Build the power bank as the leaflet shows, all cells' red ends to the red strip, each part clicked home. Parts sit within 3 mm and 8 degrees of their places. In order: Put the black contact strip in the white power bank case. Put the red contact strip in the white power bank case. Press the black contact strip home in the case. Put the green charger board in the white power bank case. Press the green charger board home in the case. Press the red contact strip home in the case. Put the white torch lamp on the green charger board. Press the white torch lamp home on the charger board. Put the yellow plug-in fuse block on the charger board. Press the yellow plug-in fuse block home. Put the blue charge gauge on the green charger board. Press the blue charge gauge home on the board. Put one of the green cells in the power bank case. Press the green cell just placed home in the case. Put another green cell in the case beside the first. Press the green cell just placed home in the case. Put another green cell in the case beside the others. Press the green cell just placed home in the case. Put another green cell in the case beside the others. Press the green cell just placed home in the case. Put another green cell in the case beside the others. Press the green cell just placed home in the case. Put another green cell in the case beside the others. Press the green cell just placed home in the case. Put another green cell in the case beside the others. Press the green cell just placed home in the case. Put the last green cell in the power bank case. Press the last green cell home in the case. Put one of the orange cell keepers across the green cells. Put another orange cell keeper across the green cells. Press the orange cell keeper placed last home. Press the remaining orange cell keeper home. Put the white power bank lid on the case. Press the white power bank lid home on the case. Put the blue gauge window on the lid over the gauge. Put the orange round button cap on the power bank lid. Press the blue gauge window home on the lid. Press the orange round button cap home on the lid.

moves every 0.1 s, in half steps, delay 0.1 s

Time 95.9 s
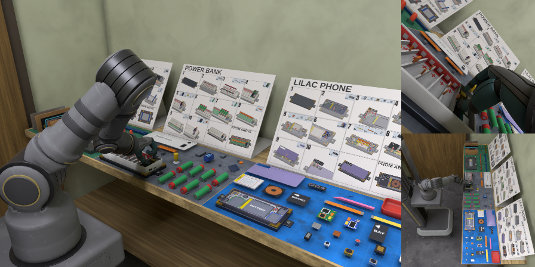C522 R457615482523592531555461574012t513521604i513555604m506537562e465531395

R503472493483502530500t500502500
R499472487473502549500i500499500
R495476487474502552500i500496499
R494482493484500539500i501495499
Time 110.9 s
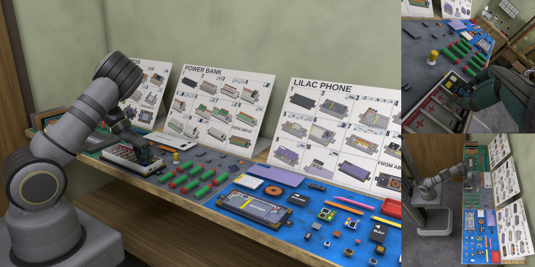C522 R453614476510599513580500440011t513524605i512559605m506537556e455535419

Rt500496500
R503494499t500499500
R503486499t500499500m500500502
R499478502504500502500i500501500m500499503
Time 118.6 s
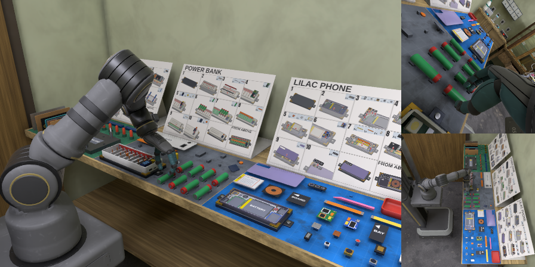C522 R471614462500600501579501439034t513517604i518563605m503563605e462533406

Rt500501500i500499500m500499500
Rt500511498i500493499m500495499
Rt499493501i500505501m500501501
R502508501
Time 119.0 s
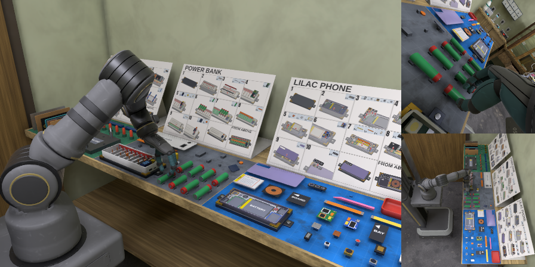C522 R471614462500600501579501439020t513525603i518556605m503559604e462533407

R502524501
R502532501
R502524501500498500500
hold
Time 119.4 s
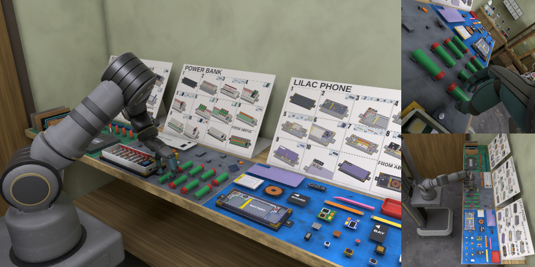C522 R471618462500600501579501439031t513518604i518561605m503561605e463534408

hold
hold
Rt500502500i500497500m500497500
Rt500505500i500495500m500495500
Ri500495500m500495500
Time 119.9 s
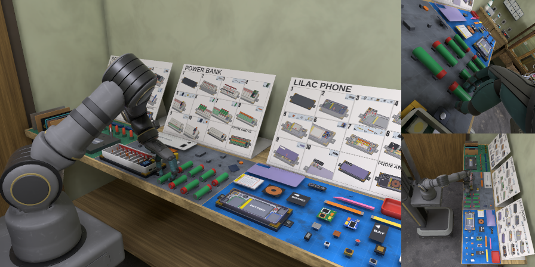C522 R471619462500600500580500440029t513518604i518560605m503559605e463535408

Rt500504500i500495500m500495500
Rt500503500i500495500m500495500
Rt500503501i500495500m500495500
Rt500503501i500495500m500494500
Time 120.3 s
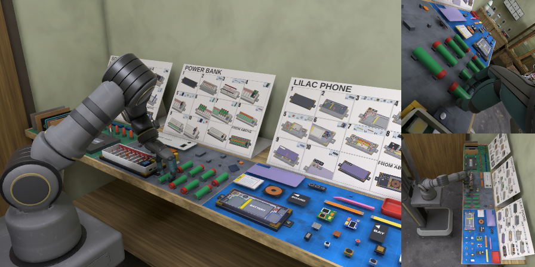C522 R471619462500600500580500440018t513523604i518553605m503553606e463535408

Rt500504500i500499500m500499500
Rt500503499i500498499m500498499
Rt500507498i500495498m500497498
R500498500i500494498m500496498
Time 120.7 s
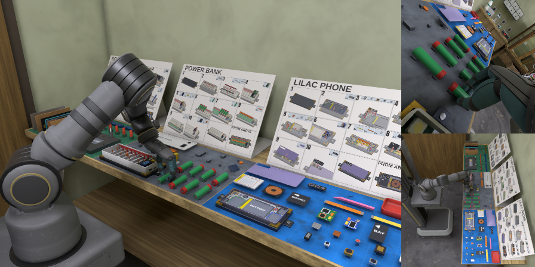C522 R471619462500600500580500440015t513525605i518552606m503552606e463535408

R500490500
R500478500
R500464500t501507498
R501454498e491484485
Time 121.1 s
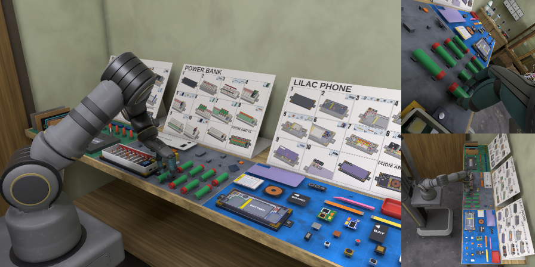C522 R471617462500600501580501440014t513525605i518551605m503551605e463534408

R501462498
hold
hold
hold
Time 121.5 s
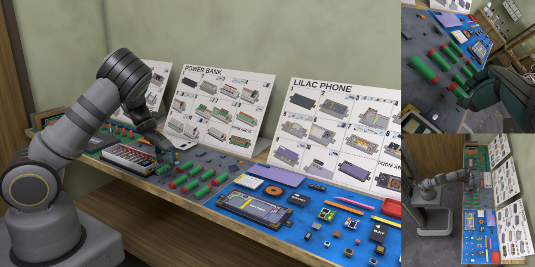C522 R471612462500600501580501440014t513525605i518551605m503551605e462532405

hold
R486474513
R466454529
R435452557
R411470577e455506576
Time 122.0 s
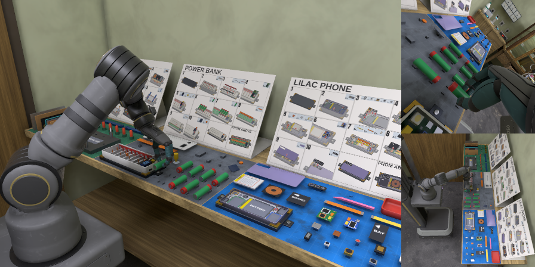C522 R468607465500600501580500440014t513525605i518551605m503551605e460531406

R392488591e433510596
R385496597e416514601
R383500596500500500500e404520598
R385502597e396528593
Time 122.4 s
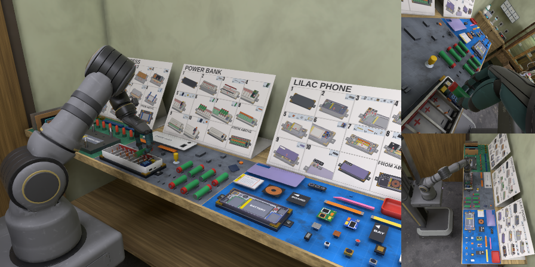C522 R450605480500600500580500440014t513525605i518551605m503551605e451532420

R385504597e393542587
R388510594e394558581
R399516583e403568570
R416520569e411568556
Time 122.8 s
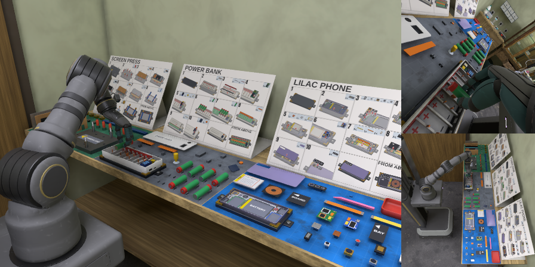C522 R431606496500600499580500439014t513525605i518551605m503551605e433539436

R439520552
R459520535
R477522518
R490522509
